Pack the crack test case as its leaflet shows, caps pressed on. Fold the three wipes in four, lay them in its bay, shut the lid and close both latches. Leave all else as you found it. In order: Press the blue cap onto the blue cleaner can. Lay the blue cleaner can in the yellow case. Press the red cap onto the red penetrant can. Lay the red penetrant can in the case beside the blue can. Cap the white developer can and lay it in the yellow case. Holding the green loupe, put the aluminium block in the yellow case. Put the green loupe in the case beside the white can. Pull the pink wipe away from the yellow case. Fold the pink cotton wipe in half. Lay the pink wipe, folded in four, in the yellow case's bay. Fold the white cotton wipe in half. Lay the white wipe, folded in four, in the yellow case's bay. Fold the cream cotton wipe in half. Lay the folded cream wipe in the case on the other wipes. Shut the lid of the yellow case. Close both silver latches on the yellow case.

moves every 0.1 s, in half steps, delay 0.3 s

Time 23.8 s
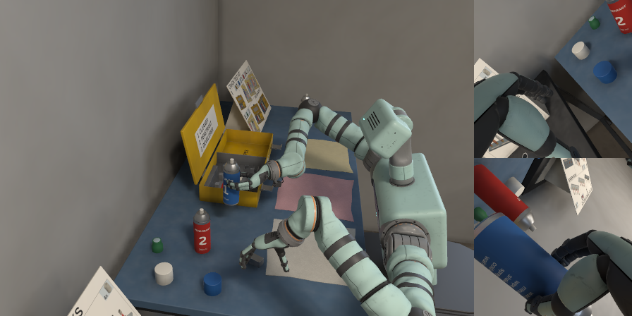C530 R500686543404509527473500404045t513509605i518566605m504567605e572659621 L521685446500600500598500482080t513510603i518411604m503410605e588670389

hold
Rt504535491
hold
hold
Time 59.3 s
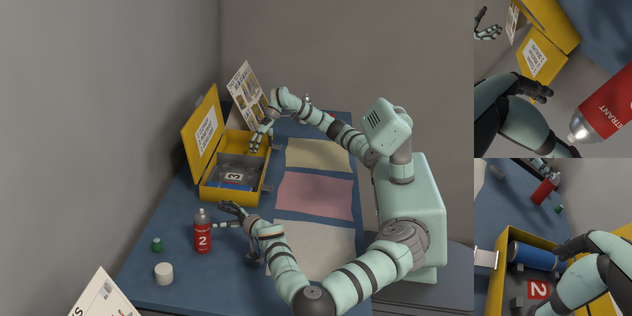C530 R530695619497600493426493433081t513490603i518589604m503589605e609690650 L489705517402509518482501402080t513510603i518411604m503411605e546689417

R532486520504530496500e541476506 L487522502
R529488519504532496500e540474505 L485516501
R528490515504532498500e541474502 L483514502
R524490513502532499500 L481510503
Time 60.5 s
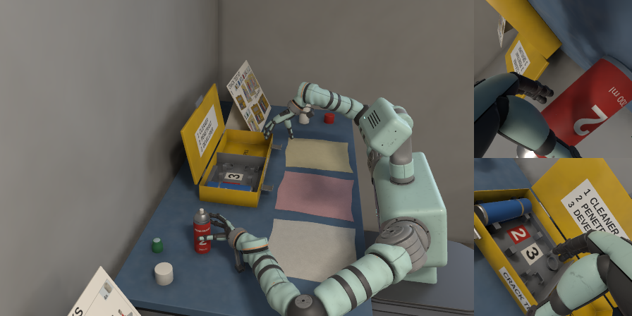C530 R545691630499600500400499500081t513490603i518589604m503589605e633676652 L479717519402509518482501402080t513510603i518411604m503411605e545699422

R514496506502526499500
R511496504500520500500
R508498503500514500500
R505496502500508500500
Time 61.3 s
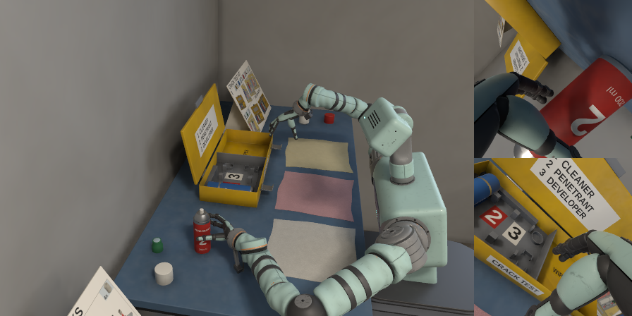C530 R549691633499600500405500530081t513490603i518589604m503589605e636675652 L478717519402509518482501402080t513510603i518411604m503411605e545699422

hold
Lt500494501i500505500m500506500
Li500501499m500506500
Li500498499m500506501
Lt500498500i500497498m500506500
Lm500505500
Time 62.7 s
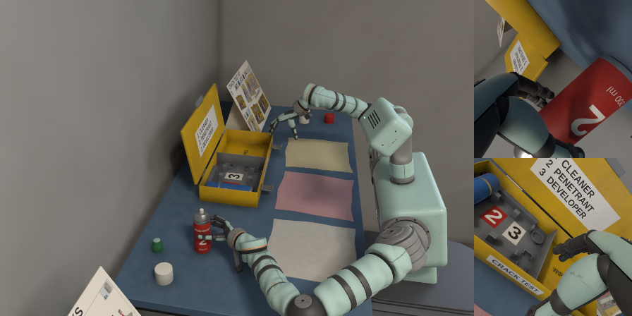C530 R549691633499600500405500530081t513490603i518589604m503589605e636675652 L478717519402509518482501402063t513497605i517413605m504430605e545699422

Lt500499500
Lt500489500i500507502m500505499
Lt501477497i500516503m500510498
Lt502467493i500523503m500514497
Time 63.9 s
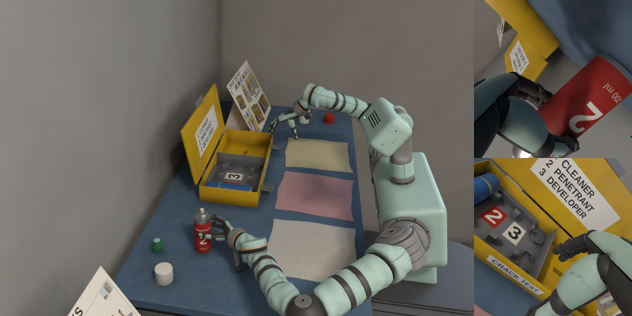C530 R549691633499600500405500530081t513490603i518589604m503589605e636675652 L478717519402509518482500402045t513488604i518430607m503430606e545699422

L504494498
L504488498
L504476500500502500500
L507462501e493466499
L511448504e493456499
L516436505500502500500e494450501
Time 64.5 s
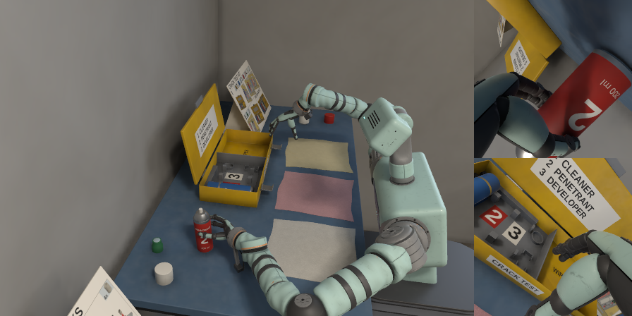C530 R549691633499600500405500530081t513490603i518589604m503589605e636675652 L479715520402509518482500402045t515488604i518429607m503430606e544697421

L522430513501506502500t498471492e495448503
L529436522500508500500
L534442528500510500500
L537446533500510500500
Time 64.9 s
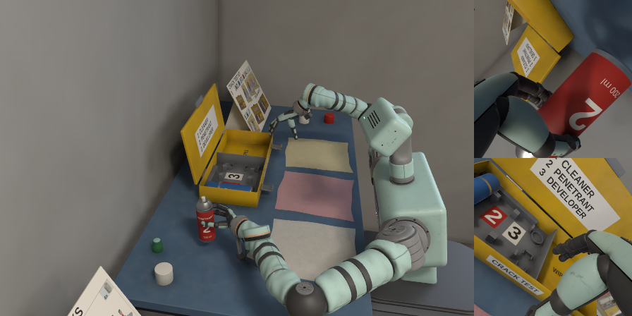C530 R549691633499600500405500530081t513490603i518589604m503589605e636675652 L482702522402508521479500402045t515487604i518429607m503430606e543686421

L539452539500510500500
L542458544500512500500
L544468548500512500500
L544476552500512500500
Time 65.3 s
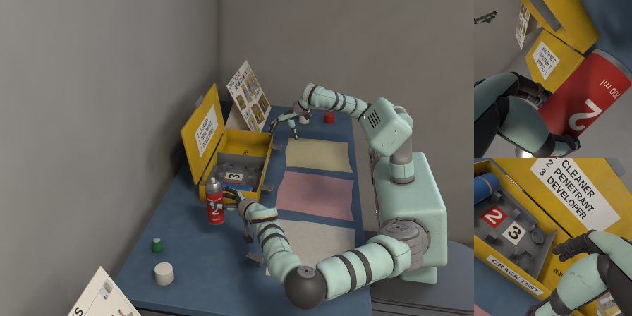C530 R549691633499600500405500530081t513490603i518589604m503589605e636675652 L490691529404509528472500404045t515487604i518429607m503430606e542677424

L545484554500512500500
L545490558501510502500
L543492559503510501500t497471492
L543494559502510499500e482500554
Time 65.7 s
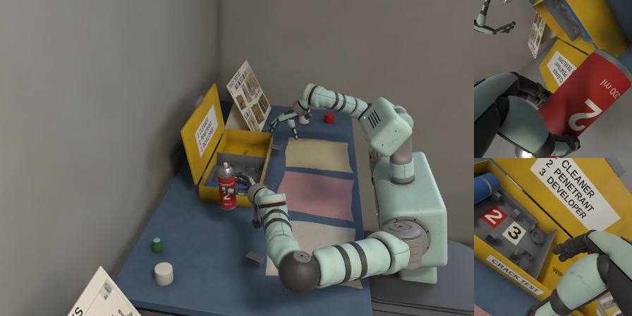C530 R549691633499600500405500530081t513490603i518589604m503589605e636675652 L499686541407509536464500407045t515487604i518429607m503430606e538674431

L545496560500510500500e484494553
L545496560500510500500
L545494558500510500500
L545496558500510500500
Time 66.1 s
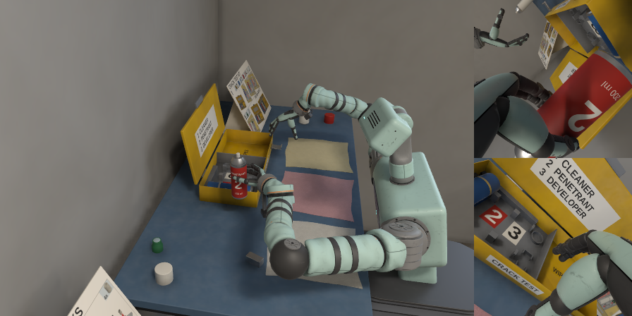C530 R549691633500600500405500530081t513490603i518589604m503589605e636675652 L508686556410509543457500410045t513487604i518430607m503430606e534674443

L544496561500510500500
L544496561500512500500
L540496554501510502500
L534496541501508502500
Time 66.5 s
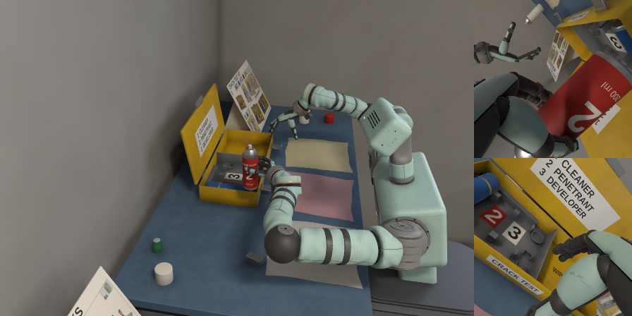C530 R549691633499600500405500530081t513490603i518589604m503589605e636675652 L518686570413509549451500413045t513487604i518430607m503430606e532674456

L526496530500506500500
L518496518
L511496508
hold
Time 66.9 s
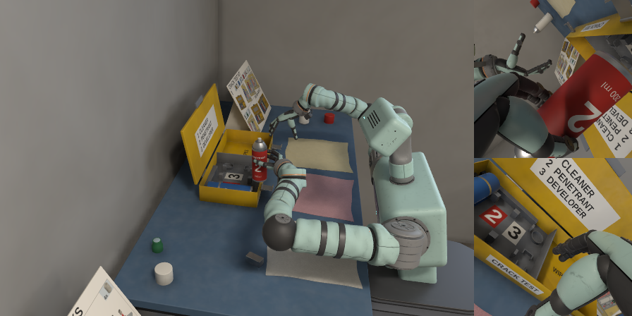C530 R549691633499600500405500530081t513490603i518589604m503589605e636675652 L525686580416509554446500416045t513487604i518430607m503430606e532675466

hold
hold
B500498499
B501492496
B503483492
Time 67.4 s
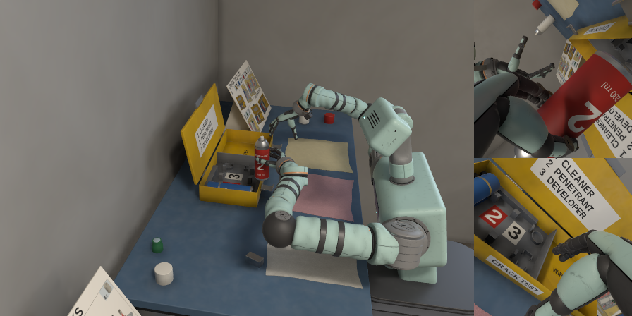C530 R549691633499600500405500530081t513490603i518589604m503589605e636675652 L526686582417509555445500416045t513487604i518430607m503430606e532675468

B505474487
B506466482
B506459479
L504496503 B507452476
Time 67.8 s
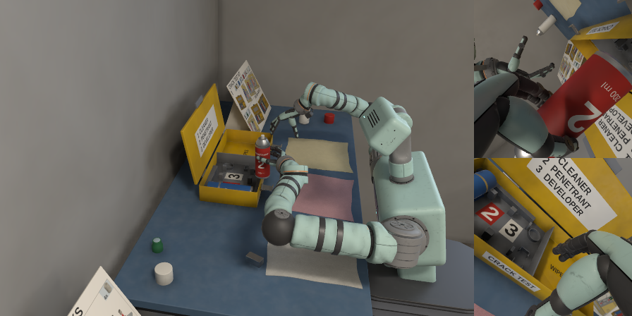C530 R551690639499600500405499532081t513490603i518589604m503589605e640675659 L527686588418508556444500417045t513487604i518430607m503430606e531675478

B508445472
B508440469
B509437468
B510434467
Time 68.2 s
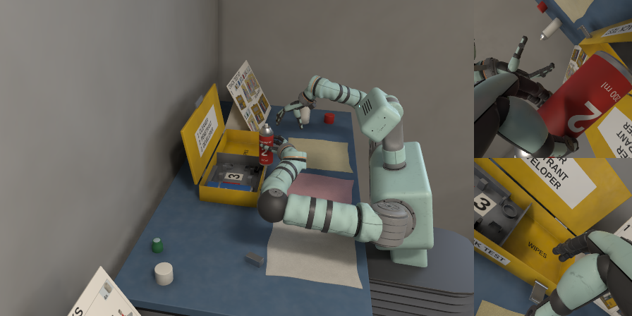C530 R561691665499600500408500538081t513490603i518589604m503589605e651675680 L533686616422509562438500421045t513487604i518430607m503430606e530675507

B509432466
B509432465
B509433465
B509435467
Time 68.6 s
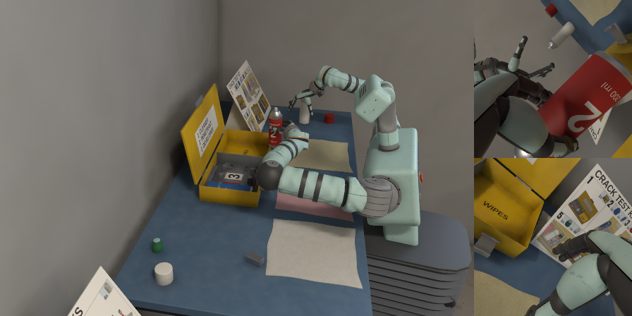C530 R578691702499600500412500548081t513490603i518589604m503589605e670675707 L546686656428509569431500428045t513487604i518430607m503430606e531675548

B509438469
B509443471
B508449474
B507455477
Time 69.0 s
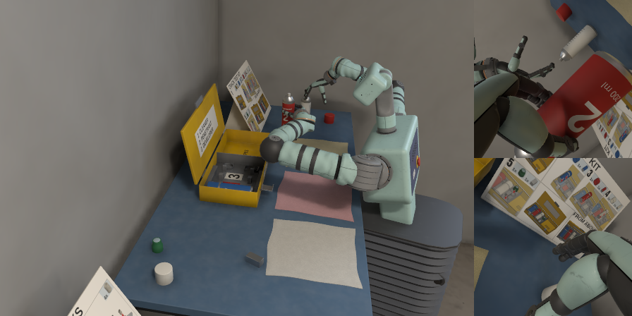C530 R600691737499600500417500556081t513490603i518589604m503589605e692675733 L563686695436509576424500436045t513487604i518430607m503430606e537675588

B506462481
B504470485
B503478489
B502487493
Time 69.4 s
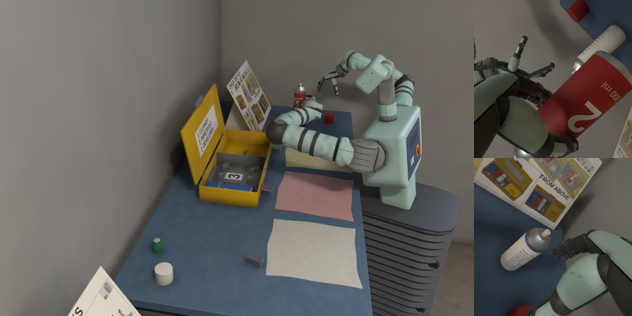C530 R619691762499600500422500563081t513490603i518589604m503589605e708675749 L578686723442509581419500442045t513487604i518430607m503430606e543675616

hold
hold
hold
hold
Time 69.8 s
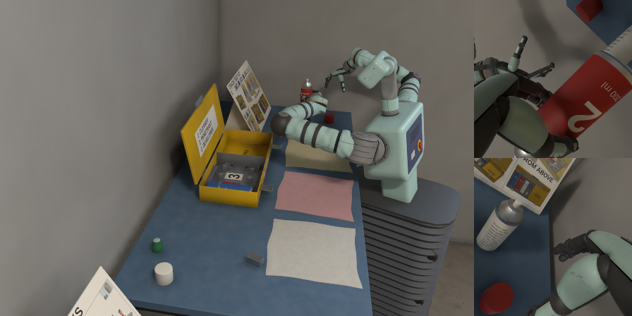C530 R627691771499600500424500565081t513490603i518589604m503589605e714674754 L585686733444509583417500444045t513487604i518430607m503430606e546675624

hold
hold
hold
hold
